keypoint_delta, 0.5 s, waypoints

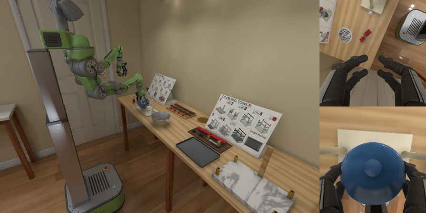R -160 579 1372, 15 98 10, 62 -1 -78, 116, tips 18 -67 147, 18 65 147, -18 64 148, -18 -62 148. L -391 357 1607, 7 100 1, -60 5 -80, 21, tips 18 19 147, 18 -19 147, -18 -19 147, -18 19 147. Base. Camera 668, 0 41 91, 100 -1 0

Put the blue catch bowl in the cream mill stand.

R537510521510499490489501512t500516504i501476503m501479503r501519503 L500499499t500500500i500500500m500500500r500500500 B500500500
